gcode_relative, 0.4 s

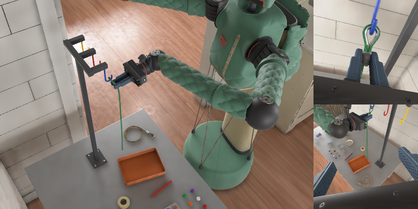R 576 -168 798, 51 70 -50, 85 -49 18, 110. L 833 155 613, 98 15 -14, 15 -99 0, 14. Camera 1143 1115 1672, -30 -57 -76, -90 43 3

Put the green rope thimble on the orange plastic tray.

T1 G91 G1 X0.5 Y0.1 Z-0.2
T2 G91 G1 X-13.6 Y-2.3 Z11.2 A-2.6 B16.7 C-0.3 S0.0
